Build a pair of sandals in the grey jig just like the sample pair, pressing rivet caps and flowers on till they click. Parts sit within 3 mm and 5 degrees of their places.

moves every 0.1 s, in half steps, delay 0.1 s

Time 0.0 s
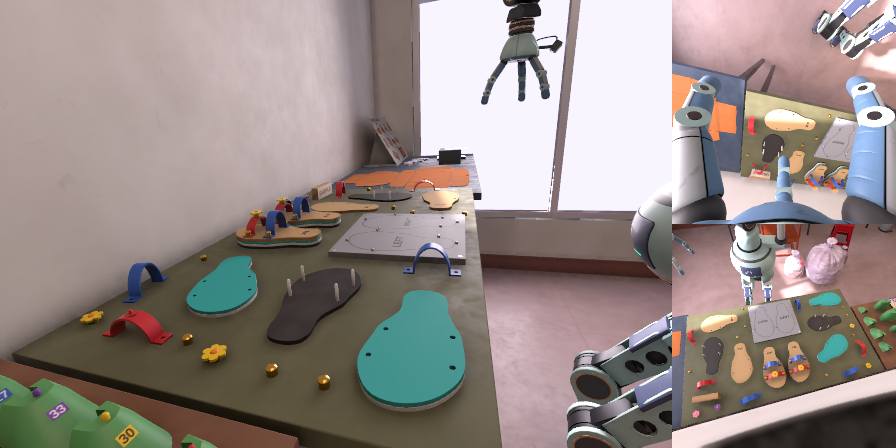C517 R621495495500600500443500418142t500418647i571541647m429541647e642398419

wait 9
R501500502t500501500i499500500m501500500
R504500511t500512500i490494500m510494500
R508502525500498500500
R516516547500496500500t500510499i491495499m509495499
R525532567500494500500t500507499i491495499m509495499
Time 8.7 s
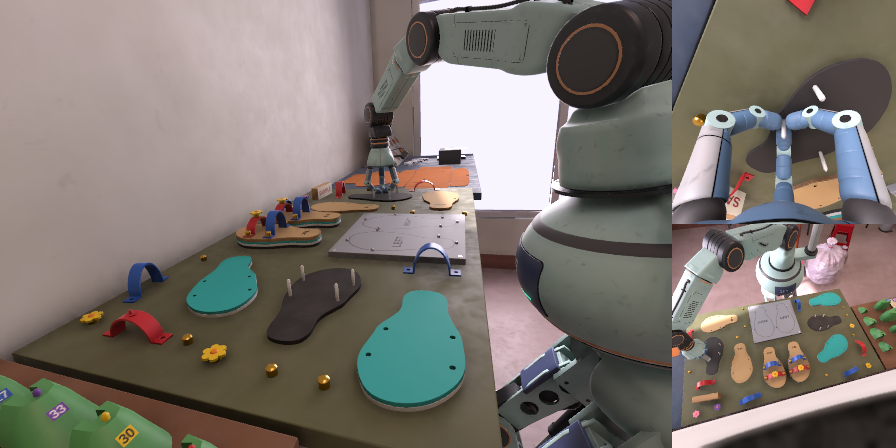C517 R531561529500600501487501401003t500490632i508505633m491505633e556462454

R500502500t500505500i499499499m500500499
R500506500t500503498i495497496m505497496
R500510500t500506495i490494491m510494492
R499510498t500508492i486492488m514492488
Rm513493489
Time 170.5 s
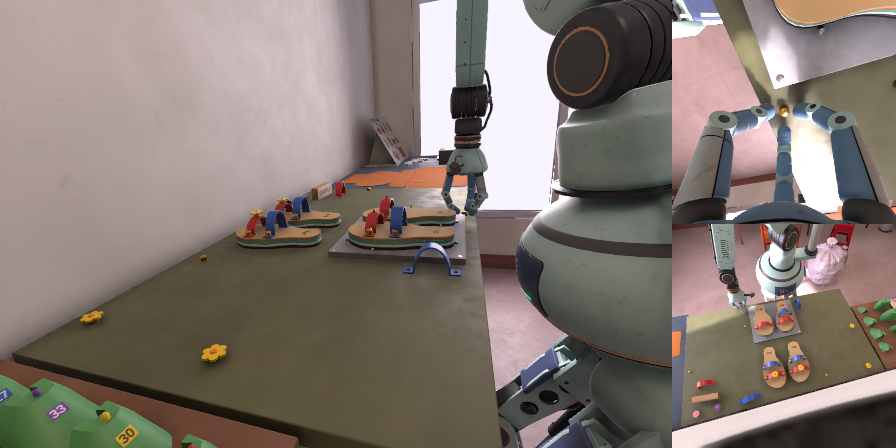C517 R575559455500600500458500591025t500479646i518510647m483510646e570415426

R500500500
hold
hold
hold
hold
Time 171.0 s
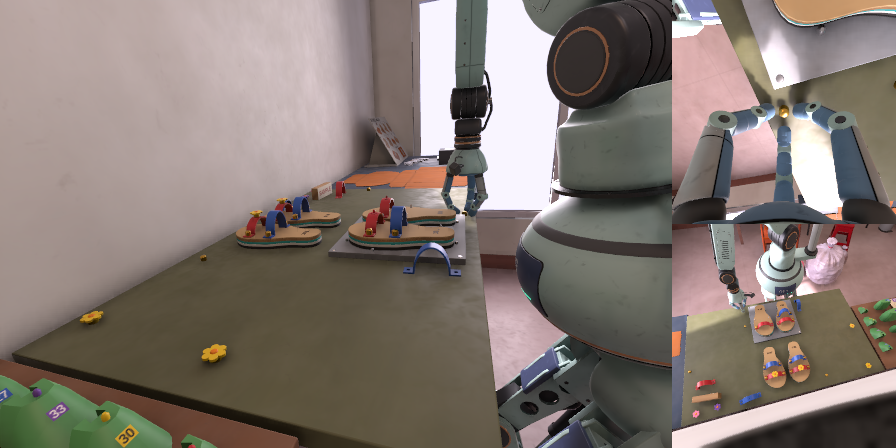C517 R575559455500600500458500591024t500480646i517510647m483510646e570415427

hold
Rt500502500i498499500m501499500
Rt500505500i496498500m503498500
hold
Rt500505500i496498500m504498500
Rt500501499i498499499m501499499
Rt500502499i496498498m503498499
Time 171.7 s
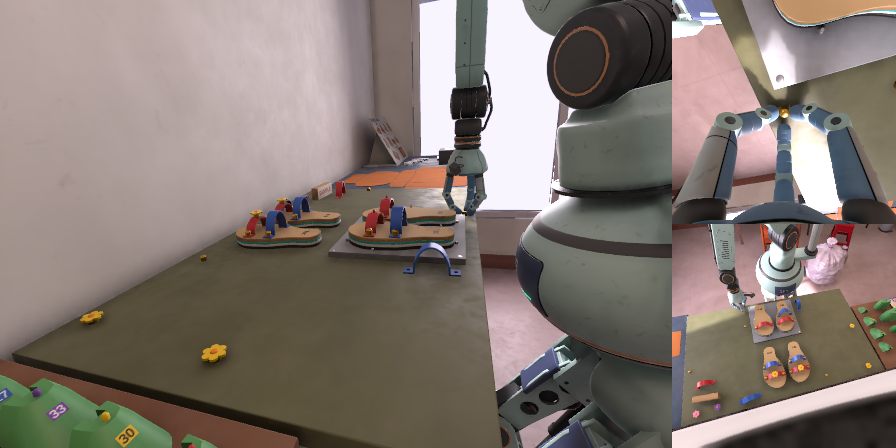C517 R575559455500600500458500591015t500485646i513508647m486508646e570415427

Rt500502499i496497498m503498499
Ri497498499
Ri499498500
Rt500503499
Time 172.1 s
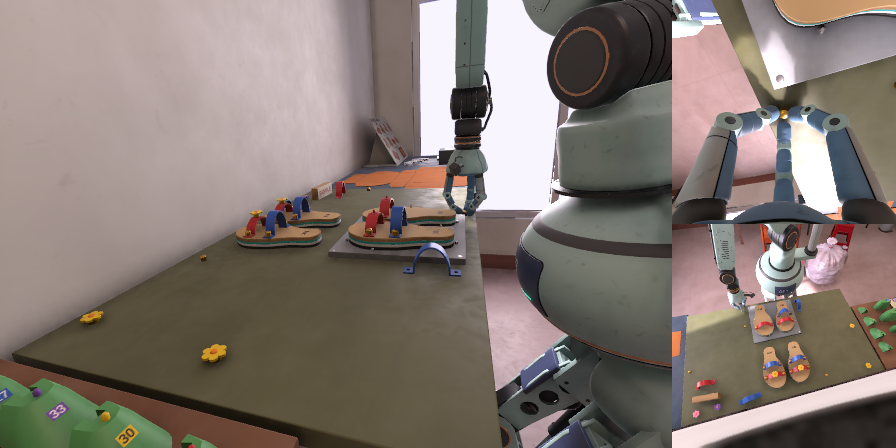C517 R575559455500600500458500591012t500485646i512508646m489506645e570415427

hold
Ri498497499
R500494500
R500486500
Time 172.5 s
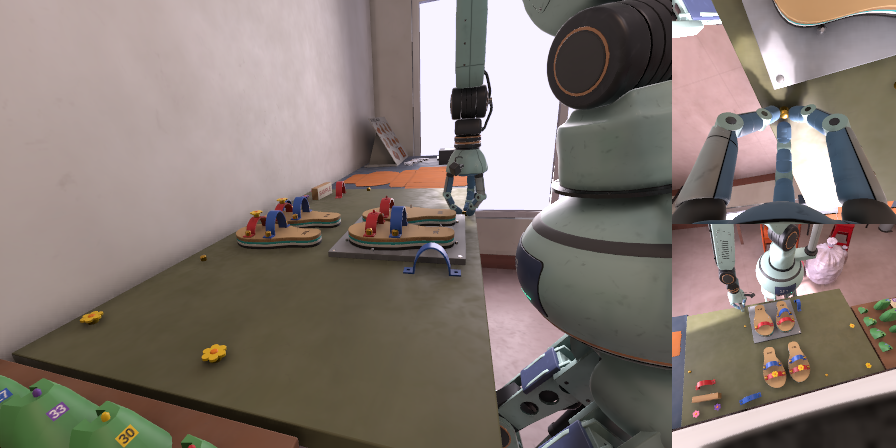C517 R575559455500600500458500591011t500486646i512508646m489506645e570415427

R492478496
R482472489500498500500
R459470478500494500500
R438468466500490500500
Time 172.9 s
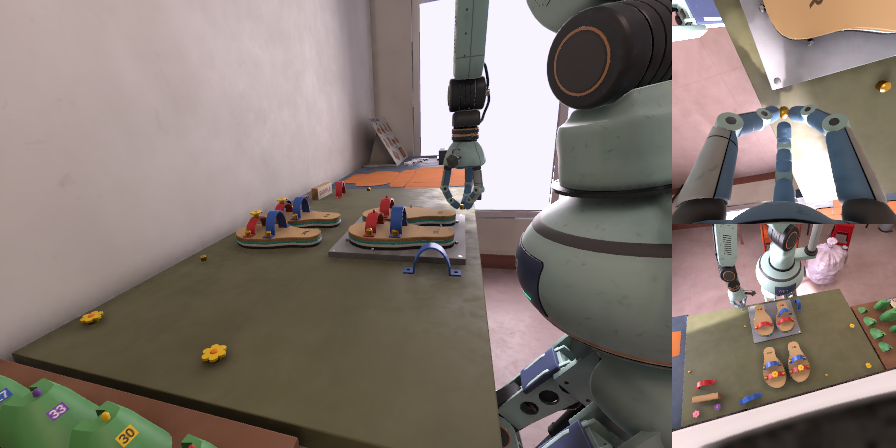C517 R570553453500600500456500590011t500486646i512508646m489506645e568411420

R420468458500488500500
R405470450500486500500
R399476446498486501500
R399478446498486501500
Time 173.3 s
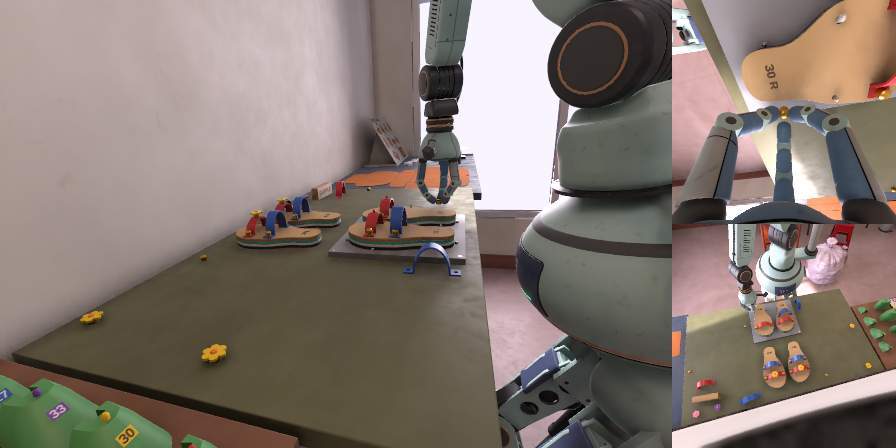C517 R553547444501600501448500586011t500486646i512508646m489506645e563407410

R399482446498486501500
R400490448498486501500i499496499
R405496450499486503500
R415504455499488503500
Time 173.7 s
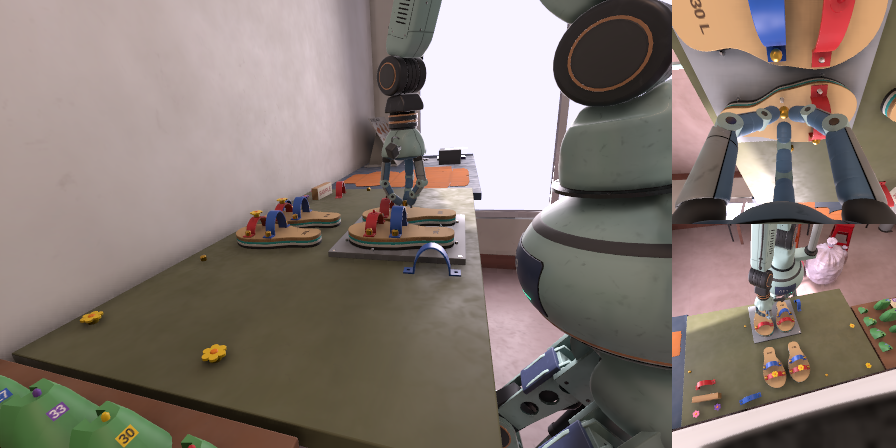C517 R529544431501600500438500579011t500486646i513507647m489506645e555405399

R438510468499492503500
R461514479498494501500
R480512490
hold
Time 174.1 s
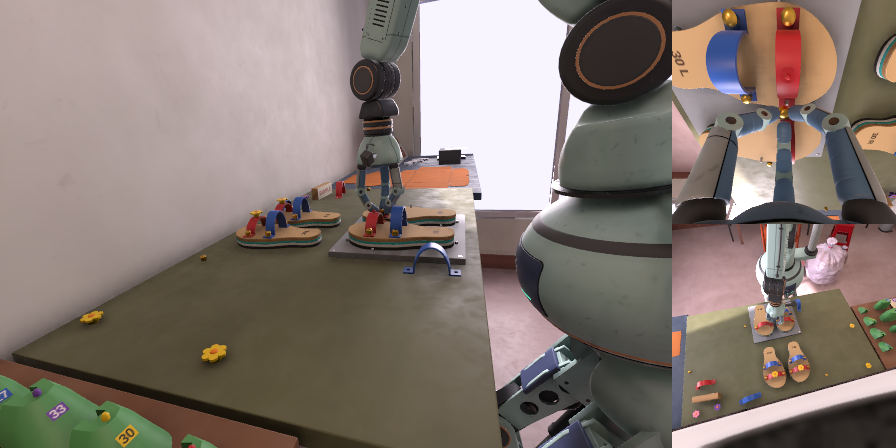C517 R520547426501600500435501576011t500486646i513507647m489506645e549408398

hold
hold
R500504500
R501508502
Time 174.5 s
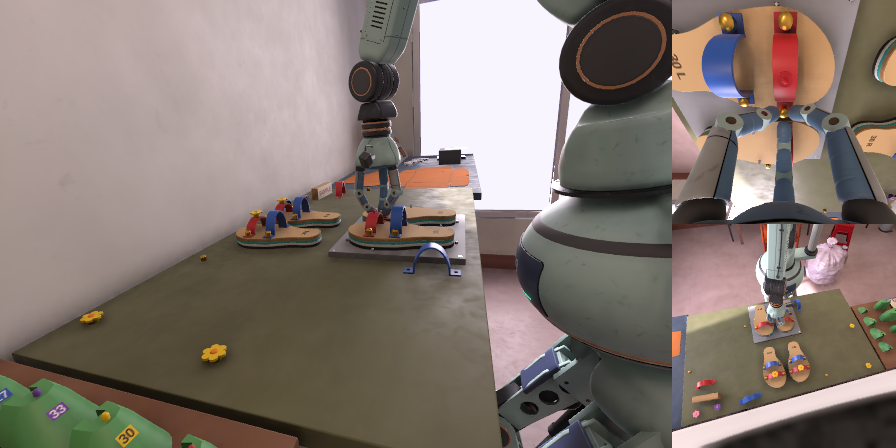C517 R520547425501600500435501576011t500486646i513507647m489506645e549408398

R501508502
R500508500
R500508500
R500506500
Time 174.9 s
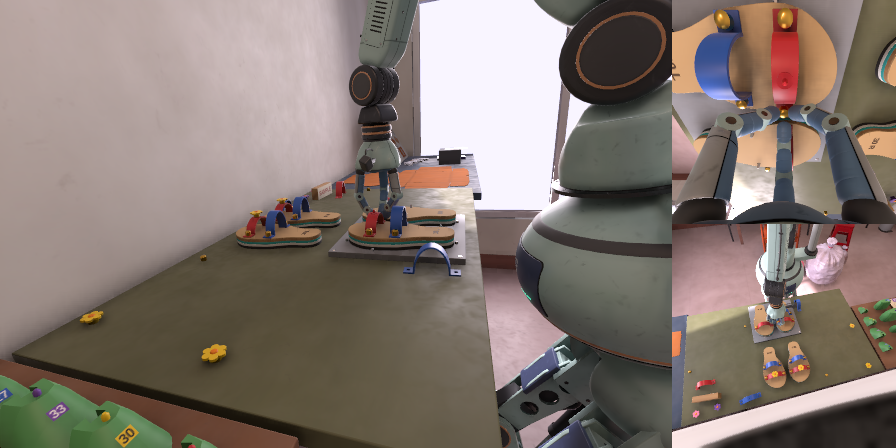C517 R520549426501600500435501576011t500486646i513507647m489506645e548409399

R500504500i497497498
hold
hold
Rt500501500i498498499
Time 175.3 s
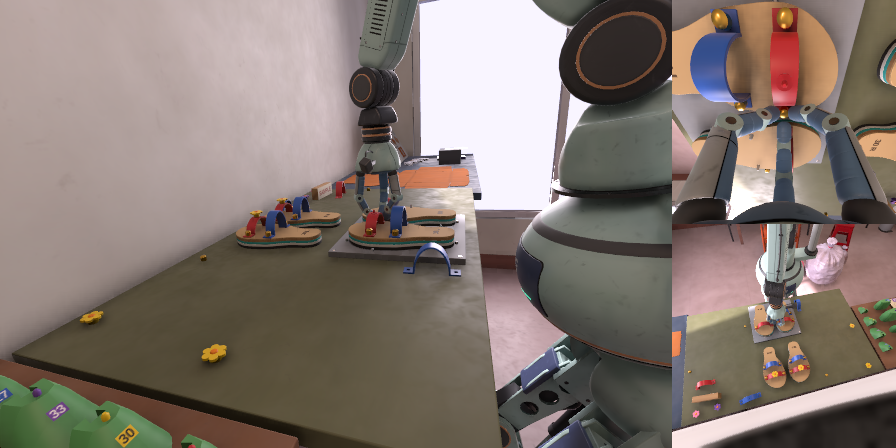C517 R520549426501600500435501576011t500486646i513507646m489506645e547409399

R500498500i499499500
R500494500t500499500i501500500m499501500
R500490500t500497500i503501500m497502500
R498488501t500496500i503502500
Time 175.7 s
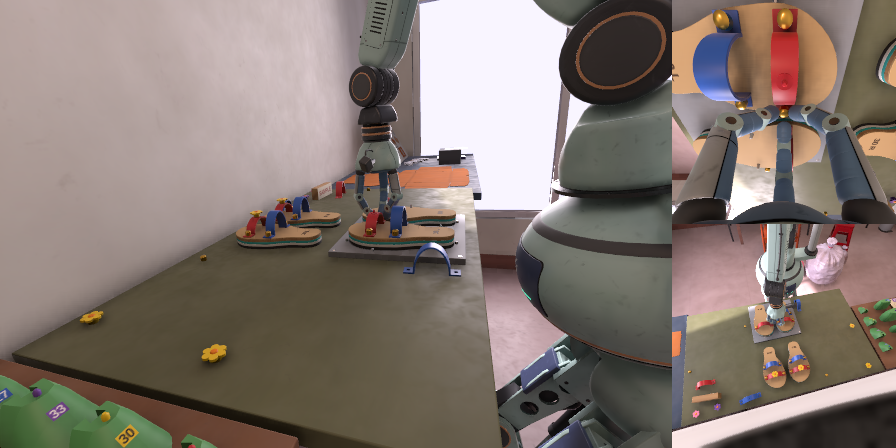C517 R520548426501600500435501576014t500484646i514508647m488507645e548409399

R496488499
R492490501i502501500m497501501
R490492501501500502500t500499500i502501500m497501501
R492496501m497502501
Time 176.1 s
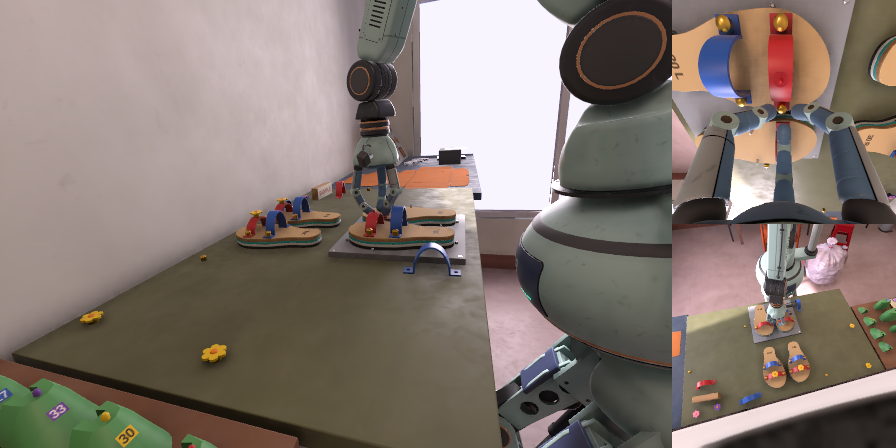C517 R518546426500600500435500576020t500481647i516509647m485508646e549408398

hold
hold
hold
Rt500505500i495497500m503498501
hold
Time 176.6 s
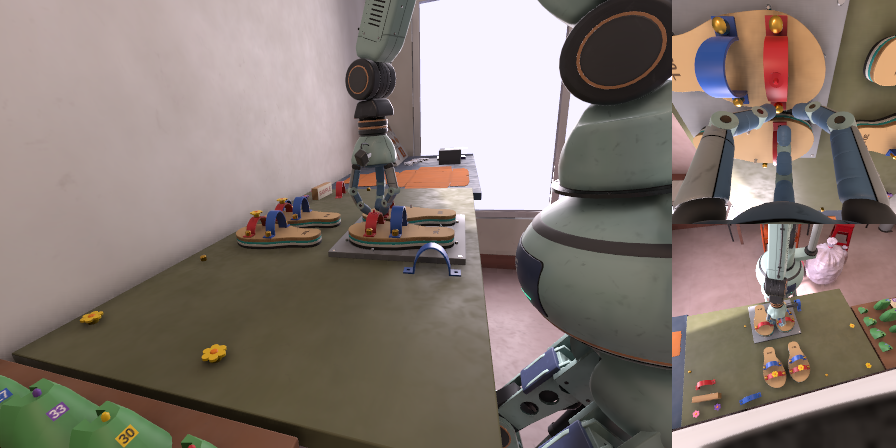C517 R518546426500600500435500576022t500481647i517510647m484510646e549408397

Rt500505500i495497500m504498500
Rt500505500i495497500m505497500
Rt500505500i495497500m505497500
Rt500505500i495497500m505497500
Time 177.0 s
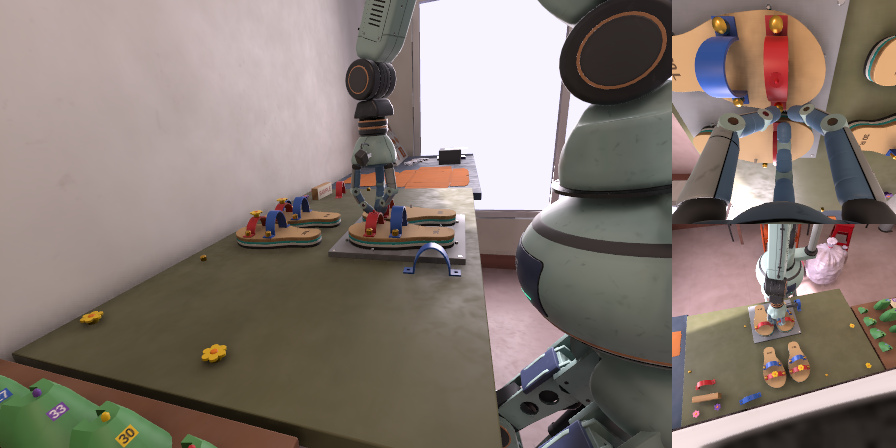C517 R518546426500600500435500576008t500488647i510506647m489507647e549408397

Rt500505500i495497500m505497500
Rt500505500i495497499m505497499
R500504500t500503500i497499499
R501512497t500504498i494496497m506496497
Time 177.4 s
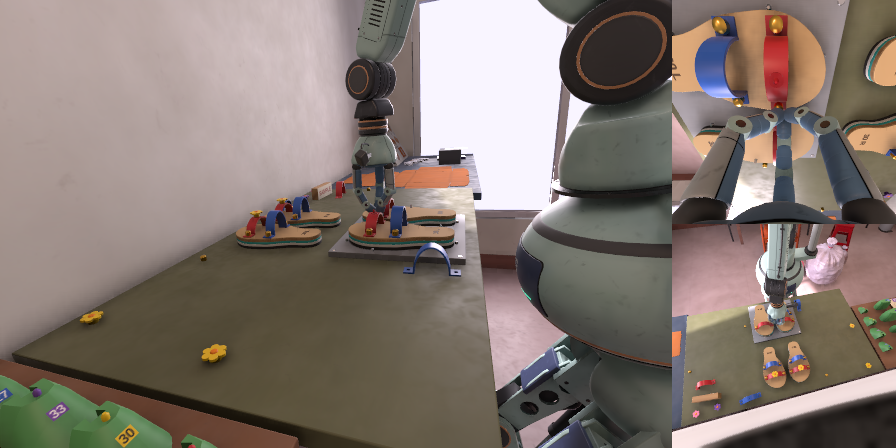C517 R518546426500600500435500576000t500492647i507504648m493504647e549408398

R501516496t500505498i493496497m506496497
R501520496t500505498i492495496m508495496
R501522496t500507497i488492493m511493493
R499520498t500507496i487491491m513491492
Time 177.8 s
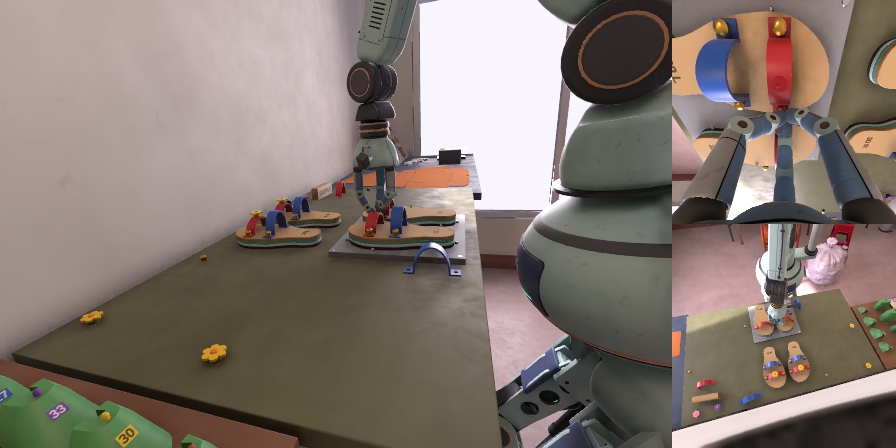C517 R518547425500600500435500576000t500496645i506506648m494506647e548408398

Rt500506497
Rt500505497m512491492
Ri488491492m511492492
R496510501t500502498i491493493m509494493
R496496506t500491501i502500498m498500498
R492478501t500479502i515508500m486508500
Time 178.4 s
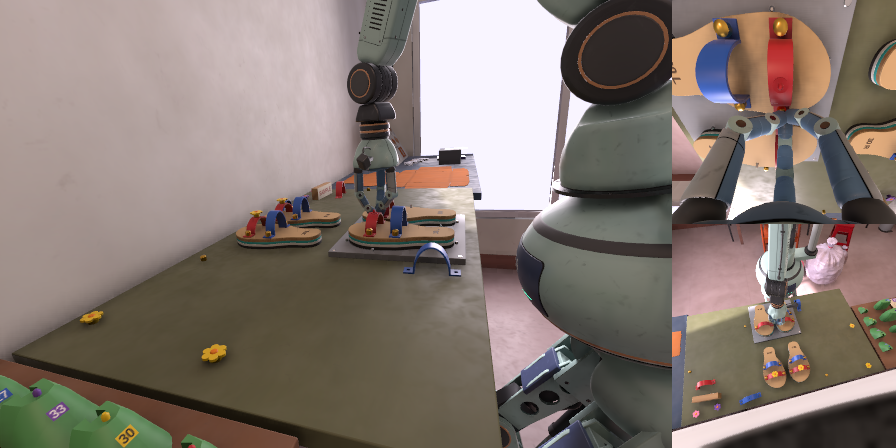C517 R518547425500600500435500576000t500494645i506505647m494505646e549408398

R487460486t500479501i519511501m482511501
R477452463500498500500t500484501
R462454439i509505500
R449466418500498500500m497501500
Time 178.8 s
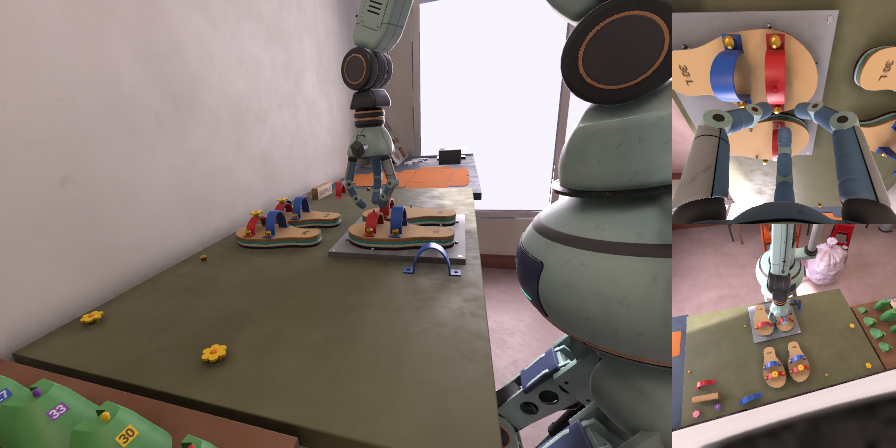C517 R514539420500600500434500575038t500473646i523514647m477514647e553404390

R441480402i501500500
R435492396500498500500t500501500
R435504396i499499500m500499500
R433514392498496501500
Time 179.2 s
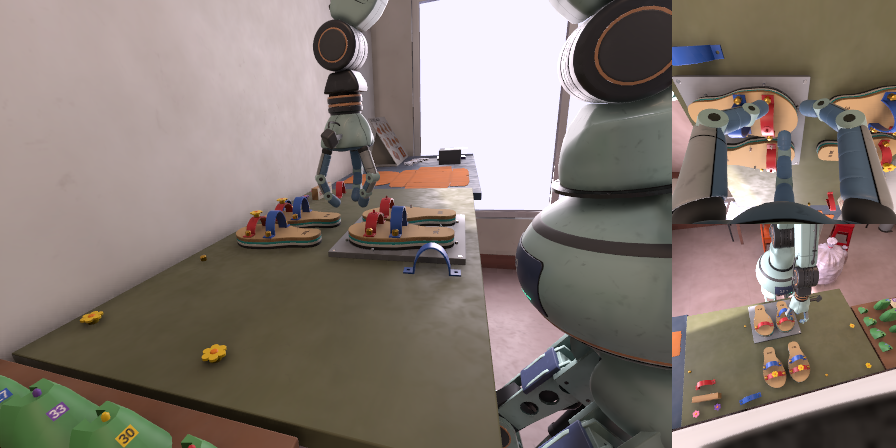C517 R501535399500600501433499574041t500472646i525515647m476514647e550404382

R434522394
R433528392
R434532394498498501500
R434534394
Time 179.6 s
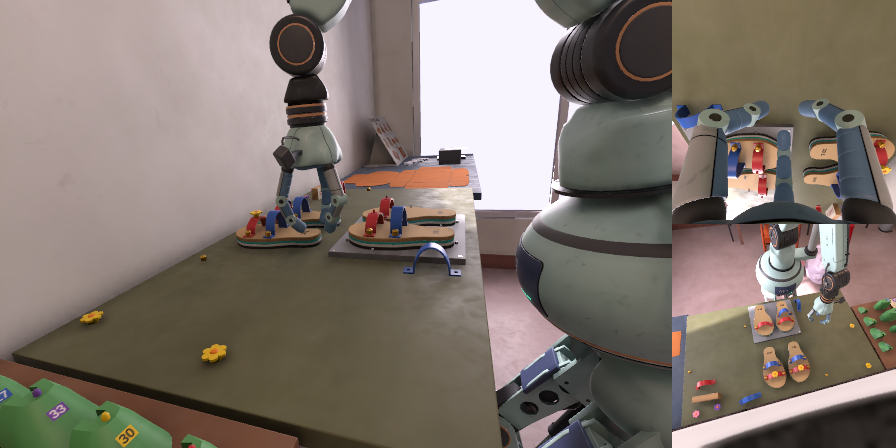C517 R488539378500600501432499573039t500472646i524514647m476514647e541408377

R434536394496498501500
R433538392496496501500
R434536394
R437536401
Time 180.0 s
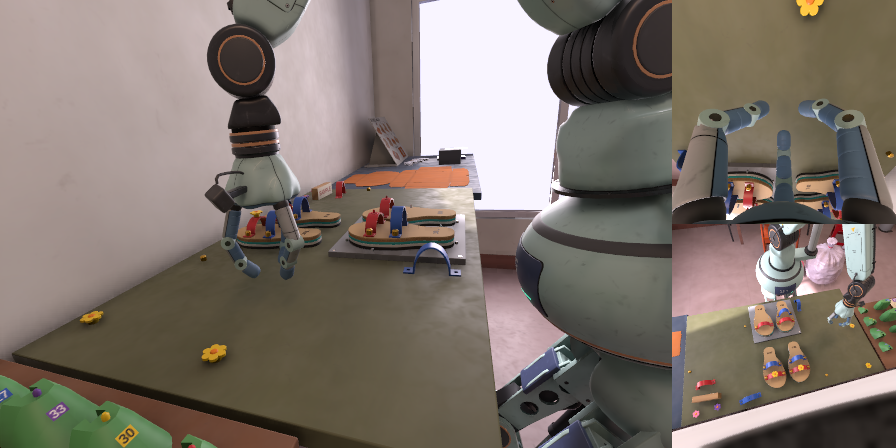C517 R472547352501600501430500572039t500472646i524514647m476514647e525421363

R444534411498498501500
R457530430
R472524455499498503500
R485516475
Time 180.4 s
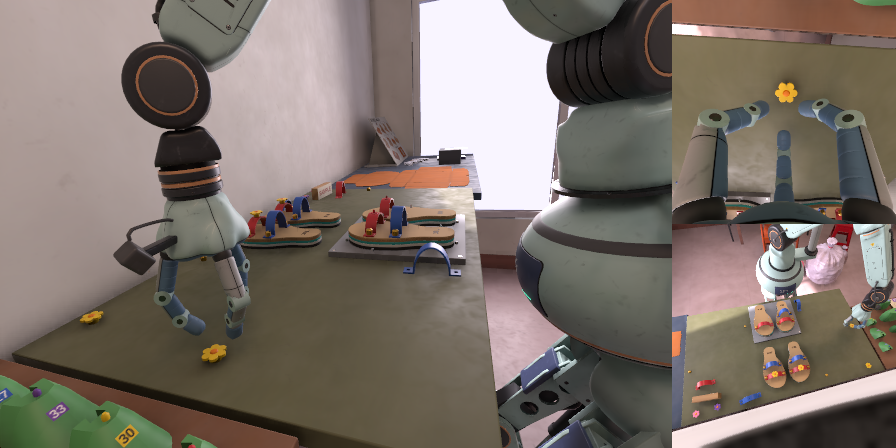C517 R461554334501600500430500571039t500472646i524514647m476514647e518431355

hold
hold
R498500501500500500500
R498500501
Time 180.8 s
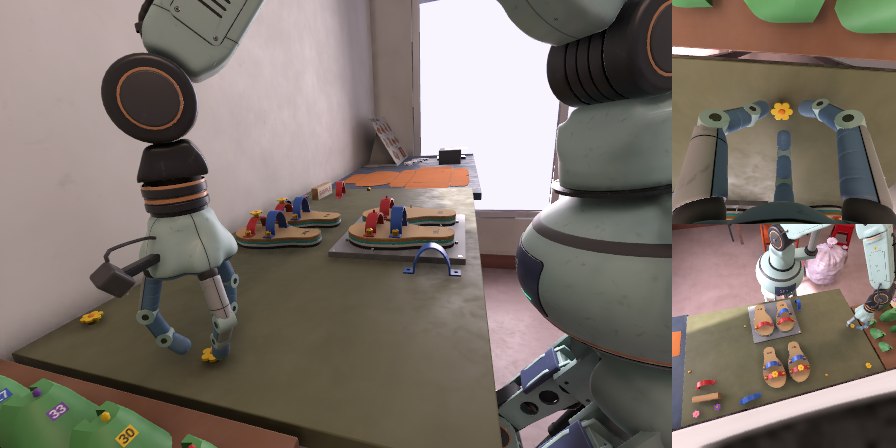C517 R460555332500600500429500571039t500472646i524514647m476514647e517432354

hold
R503502501
R506506500
R506508498500502500500
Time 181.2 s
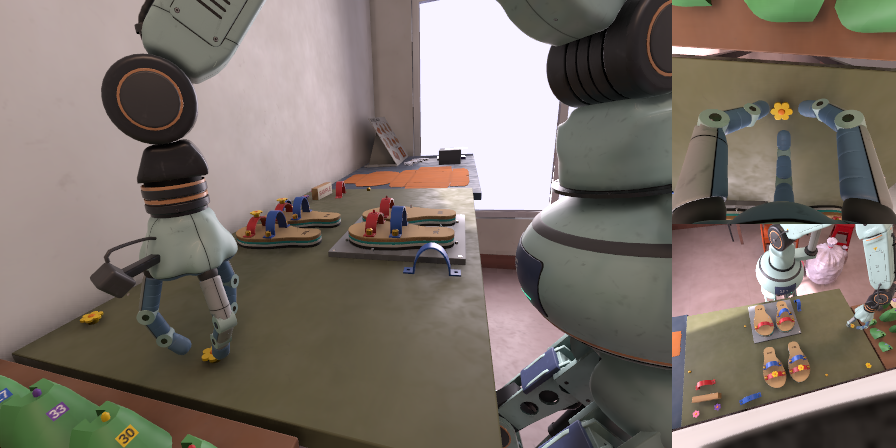C517 R460555332500600500429500571039t500472646i524514647m476514647e517432354

R502508499
R500508500
R500510500
R500510500
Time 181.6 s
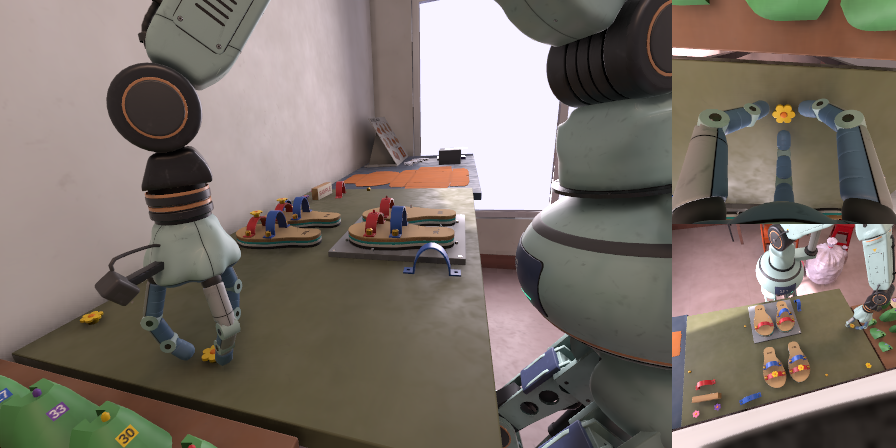C517 R461557332500600500430500571039t500472646i524514647m476514647e517432354

R500508500
R500508500
R500510500
R500508500
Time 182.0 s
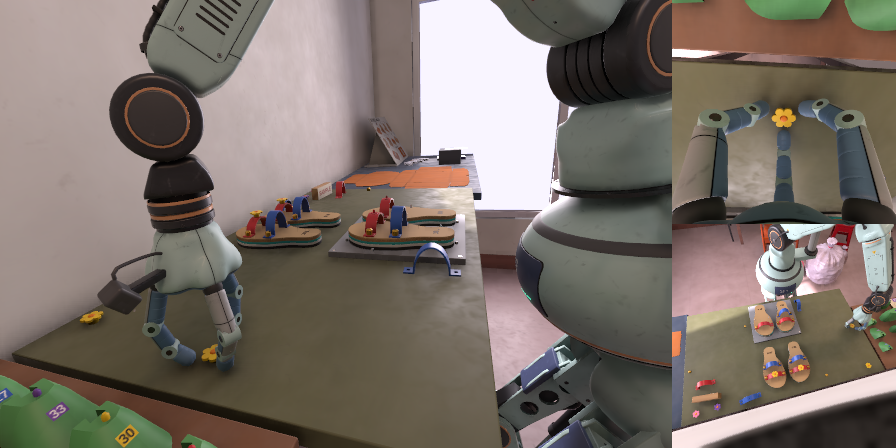C517 R461559332500600500430500571039t500472646i524514647m476514647e516433354

R500500500
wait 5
Rt500504501i496497500m505498500
hold
Rt500505500i495497500m505497500
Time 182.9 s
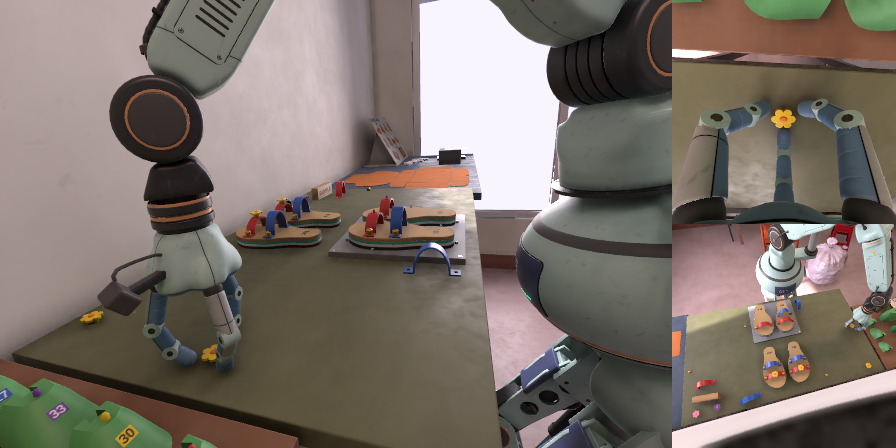C517 R461559332500600500430500571033t500475647i521512647m479512647e516434354

Rt500506500i495498500m505497500
Rt500504498i495498498m504497498
Rt500504499i495497498m505497498
Rt500504499m505497498
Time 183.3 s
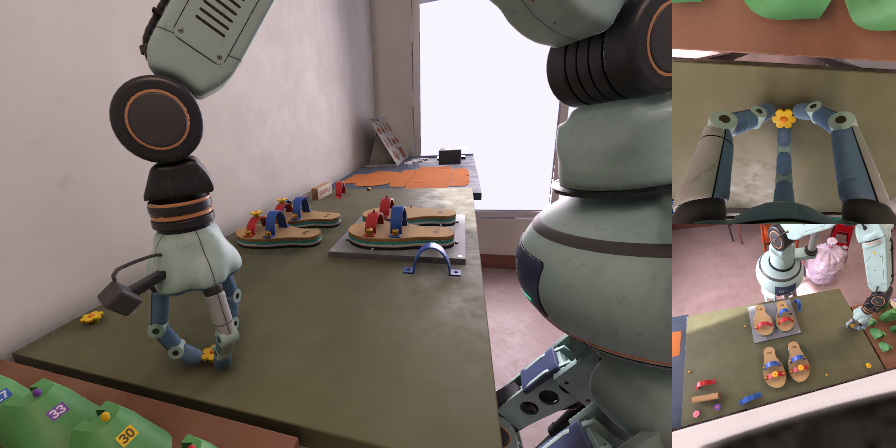C517 R461559332500600500430500571024t500479646i517510646m482510646e516434354

Rm504498499
hold
Ri496498499
hold
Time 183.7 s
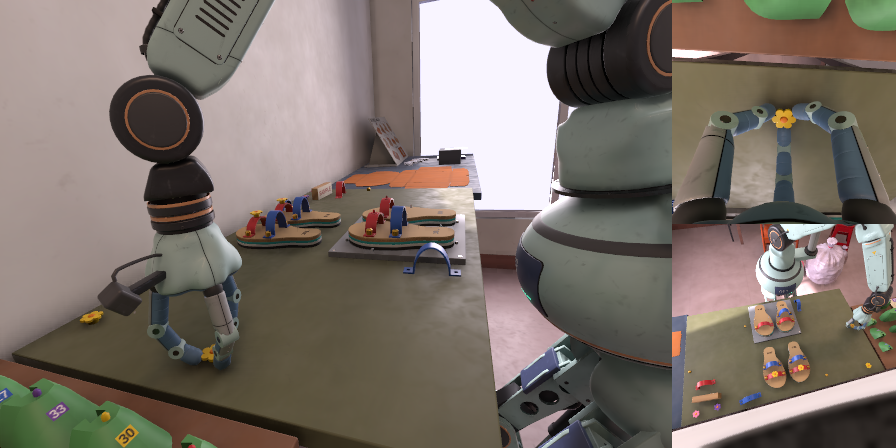C517 R461559332500600500430500571024t500480647i517510646m483510646e516434354

hold
R502494499
R503486501
R506480511500502500500
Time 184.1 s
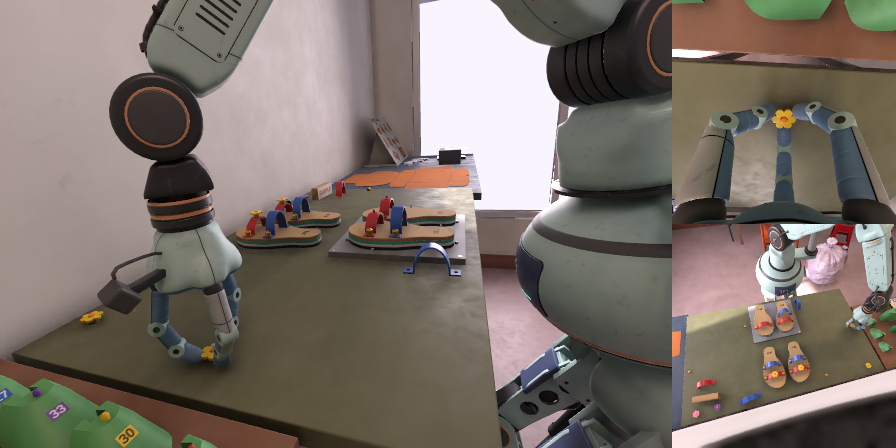C517 R461558332500600500430500571023t500480647i517510646m483510646e516433354

R513478521500504500500
R526478540500508500500
R540478560500512500500
R552476577500516500500
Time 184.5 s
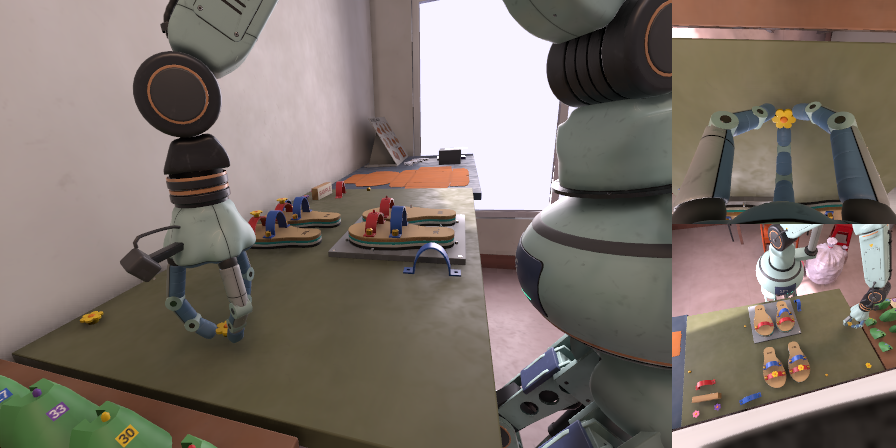C517 R466553341500600500434500575023t500480647i517510646m483510647e521426359

R560476589499518498500
R561476593499520498500
R561476593502520499500
R561478591502518499500
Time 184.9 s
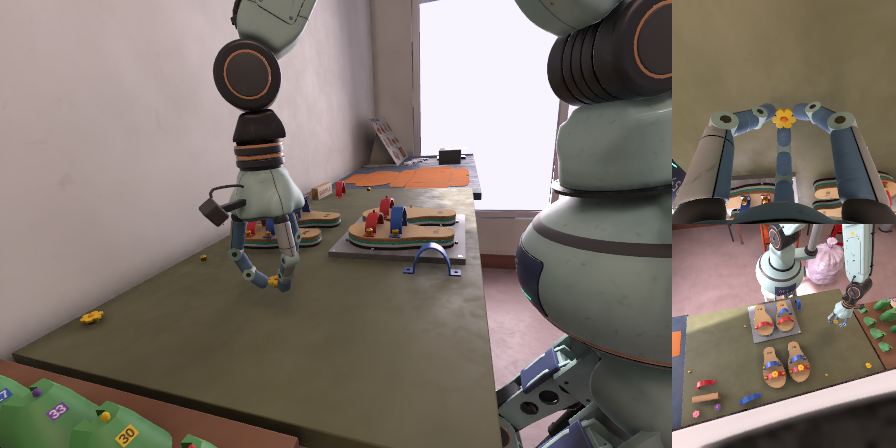C517 R480548361500600500446500584023t500480647i517510646m483510647e531415370

R561478591502518499500
R561480593502520499500
R564480594501520497500
R561480593499518498500
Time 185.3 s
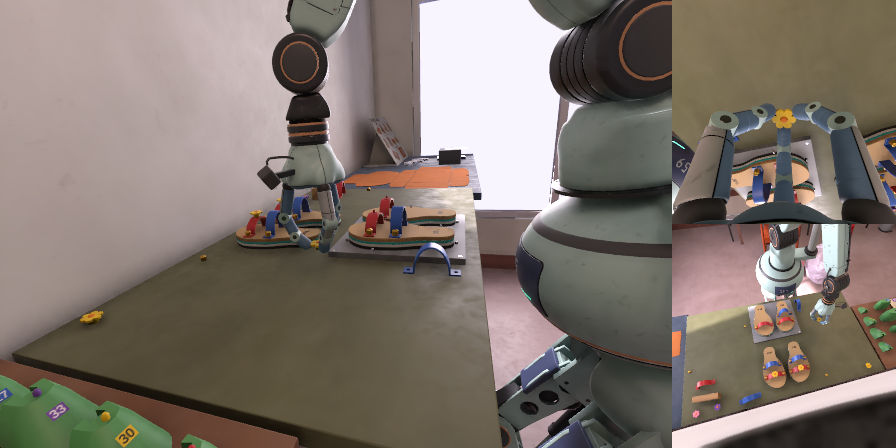C517 R494543381500600500459500591023t500480647i517510646m483510647e541408379

R561482593500518500500
R561484593502520499500
R561486591501520497500
R556490584501518497500
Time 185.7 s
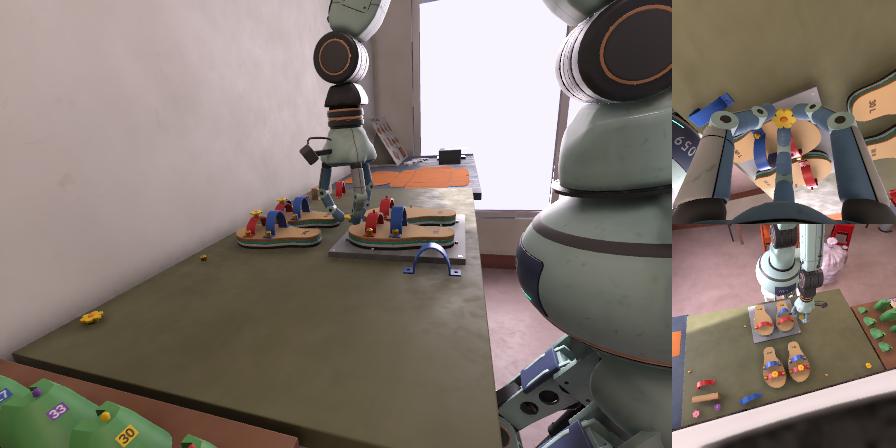C517 R507539401500600499473501596023t500480647i517510646m483510647e551404385

R549494574502514499500
R533496554502510499500
R519498531501506497500
R509500514
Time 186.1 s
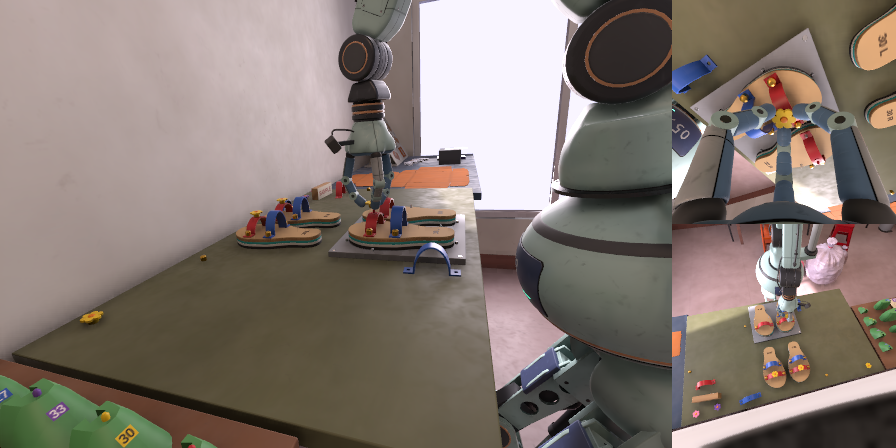C517 R515538413500600499481501598023t500480647i517510646m483510647e554403389

R504500505502502499500
R500500500
hold
hold
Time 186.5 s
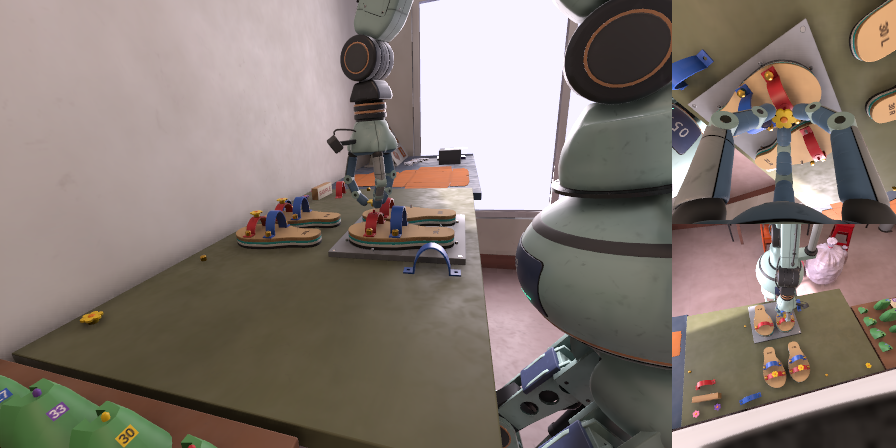C517 R516538414500600500482500598023t500480647i517510646m483510647e554403389

hold
R498506501497498497500
R496512501496496495500
R496512501497496497500
R498510501
